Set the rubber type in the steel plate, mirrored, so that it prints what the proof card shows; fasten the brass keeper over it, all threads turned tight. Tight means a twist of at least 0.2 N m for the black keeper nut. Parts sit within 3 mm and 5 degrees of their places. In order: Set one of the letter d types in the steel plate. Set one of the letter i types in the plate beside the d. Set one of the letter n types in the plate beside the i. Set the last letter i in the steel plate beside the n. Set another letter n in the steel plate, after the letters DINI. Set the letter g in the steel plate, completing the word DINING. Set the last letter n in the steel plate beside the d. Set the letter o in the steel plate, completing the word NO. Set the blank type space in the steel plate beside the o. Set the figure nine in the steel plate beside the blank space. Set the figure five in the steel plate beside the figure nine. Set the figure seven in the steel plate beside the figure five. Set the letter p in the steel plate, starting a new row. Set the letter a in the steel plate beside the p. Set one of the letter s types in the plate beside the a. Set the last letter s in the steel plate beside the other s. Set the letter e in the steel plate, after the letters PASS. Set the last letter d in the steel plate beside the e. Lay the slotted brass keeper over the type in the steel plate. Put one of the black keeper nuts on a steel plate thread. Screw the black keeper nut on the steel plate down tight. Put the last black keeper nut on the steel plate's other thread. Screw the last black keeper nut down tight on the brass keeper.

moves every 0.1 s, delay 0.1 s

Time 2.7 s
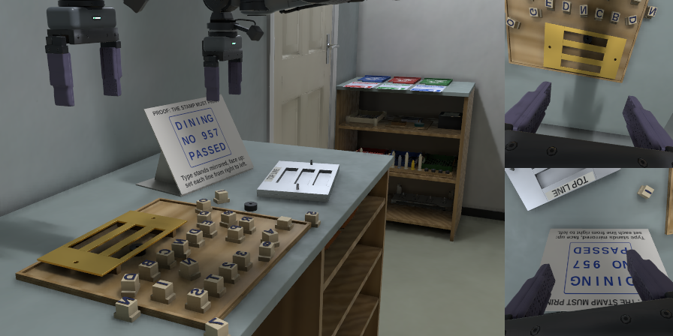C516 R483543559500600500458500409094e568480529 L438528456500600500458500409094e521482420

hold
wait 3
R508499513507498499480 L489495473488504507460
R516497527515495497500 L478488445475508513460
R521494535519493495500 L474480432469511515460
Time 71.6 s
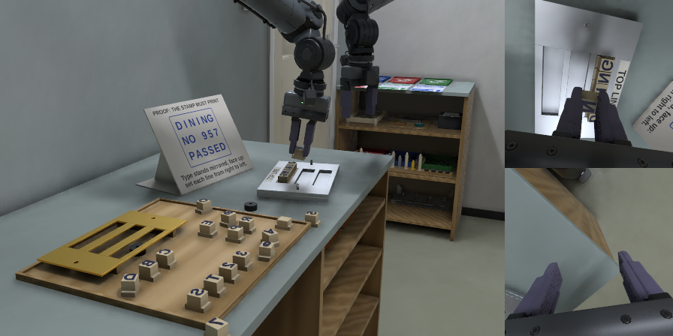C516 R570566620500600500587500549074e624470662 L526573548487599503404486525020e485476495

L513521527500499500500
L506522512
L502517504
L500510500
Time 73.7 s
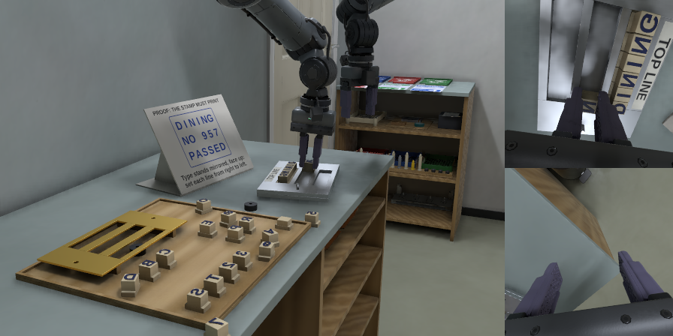C516 R570566620500600500587500549074e624470662 L531584558495600501403495524020e493481507

L500502502
hold
hold
hold
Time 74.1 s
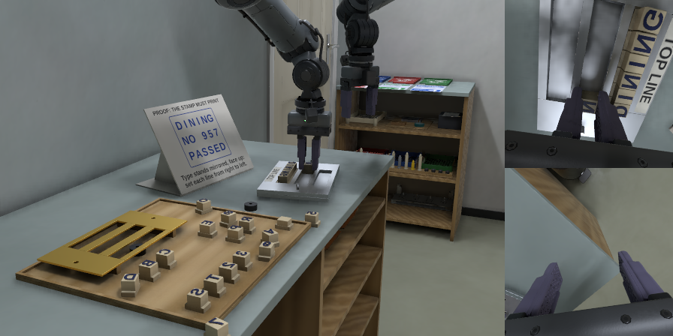C516 R570566620500600500587500549074e624470662 L531585559500600500403499524020e492481506

L499500500500500500510
L499500500500500500509
hold
L500500500
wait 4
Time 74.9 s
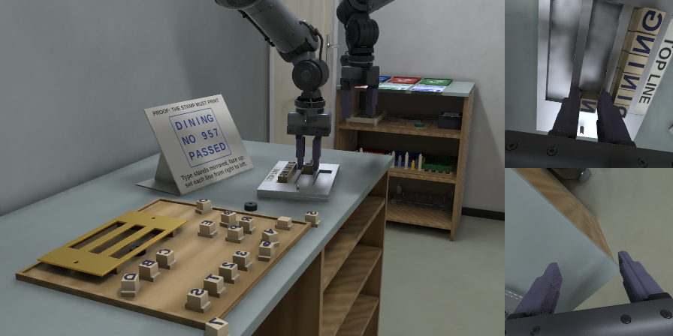C516 R570566620500600500587500549074e624470662 L531586559499600500403499524029e492481506

L500496500
L500487500
L494481493500497500500
L483480482500492499500e483484480
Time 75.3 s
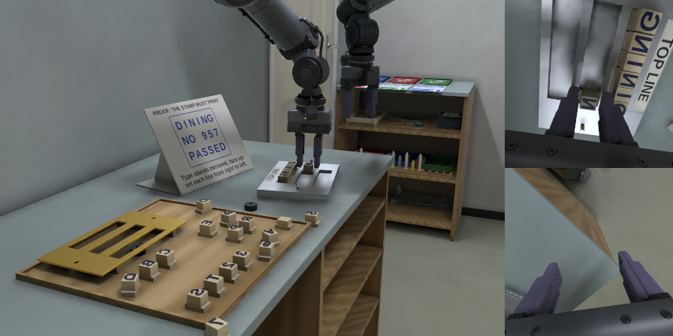C516 R570566620500600500587500549074e624470662 L531583559499600500403499524029e491480506

L472484469499487499500e479485465
L464492461499483500500e480490453
L461499456500479500500e484493446
L460501455500476500500e487491443
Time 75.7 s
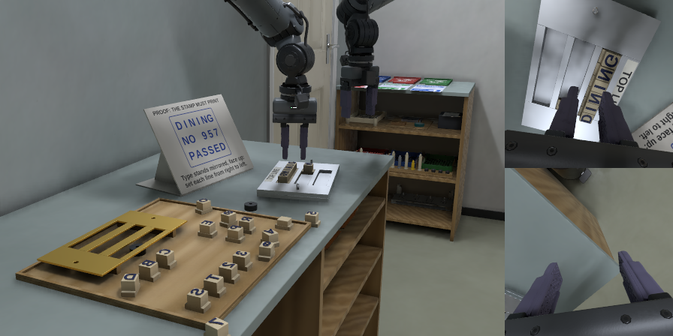C516 R570566620500600500587500549074e624470662 L520576547500600500400500506029e483474491

L459500455500475500500
L459500456500474500500
L460500456500474500500
L460501456500475500500e503489451
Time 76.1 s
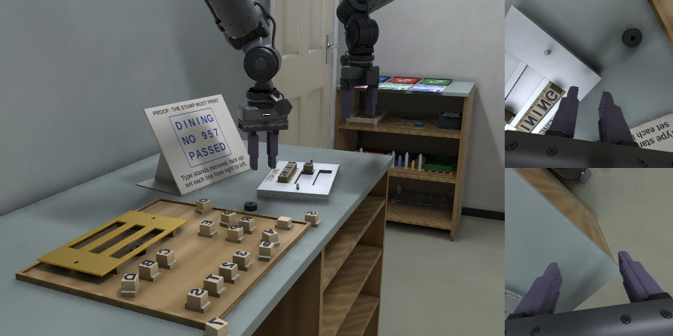C516 R570566620500600500587500549074e624470662 L502576527500600500405500469029e479471466

L460501456500476500500e505487456
L461500458500479500500
L466502464500483500500
L473507471500488500500
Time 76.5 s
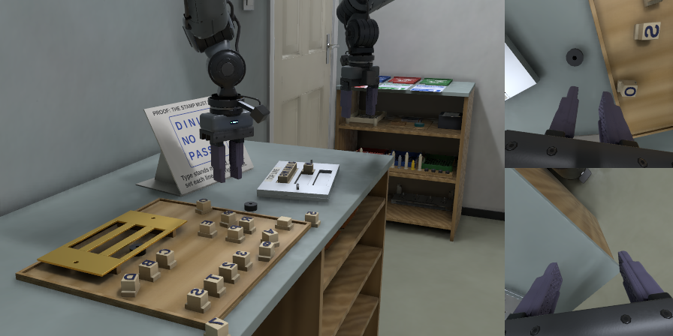C516 R570566620500600500587500549074e624470662 L484577508500600500422500437029e482466446

L483511481500493500500
L492513491500496500500
L498510497
L500504500
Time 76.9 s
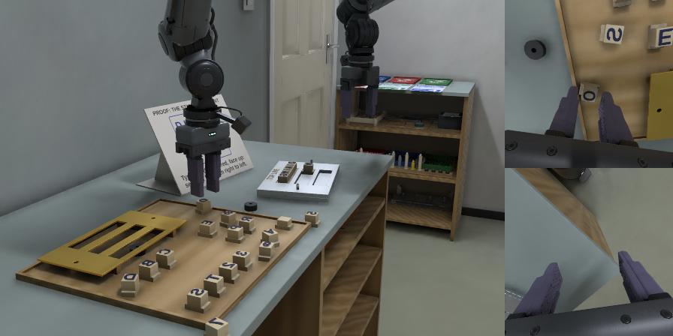C516 R570566619500600500587500549074e624470662 L476581499500600500431500427029e484466440

L500501500
hold
hold
hold
L500506500500501500500
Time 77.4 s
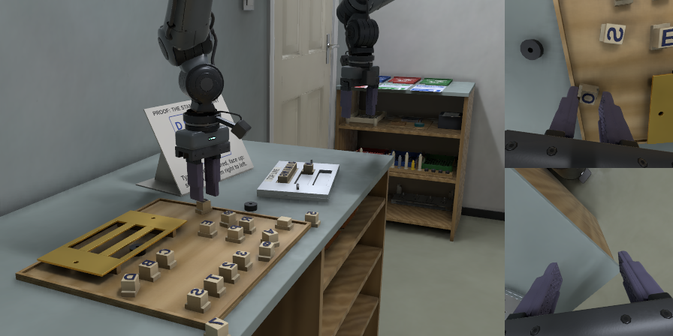C516 R570566620500600500587500549074e624470662 L476582499500600500432500427029e484467440

L501512499500502500500
L501512499500502500500
L500508500
hold
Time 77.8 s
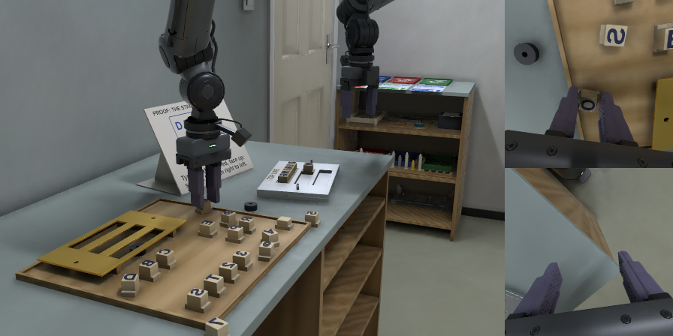C516 R570566620500600500587500549074e624470662 L476586498500600500430500429029e484469441

L500501500
L500500500500500500484
hold
hold
hold
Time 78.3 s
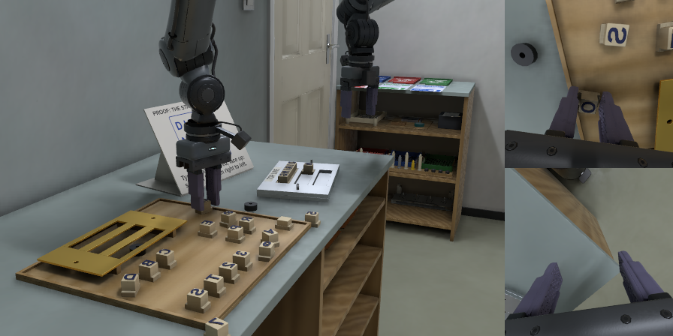C516 R570566620500600500587500549074e624470662 L476587499500600500430500429029e484469442

hold
hold
hold
hold
L500491500500500500490
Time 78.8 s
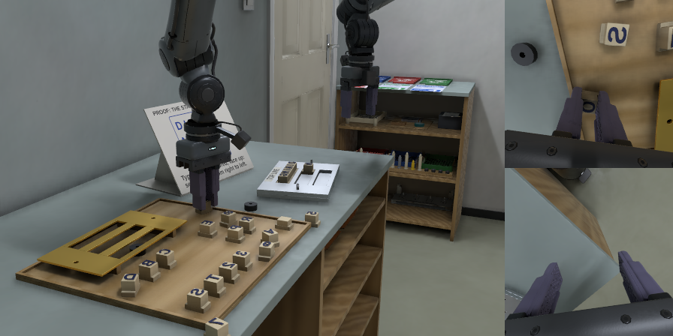C516 R570566620500600500587500549074e624470662 L476587499500600500430500429020e484469442

L501481501e497488496
L505469505499503501500e495482497
L513464513499507501500
L527476527499513501500
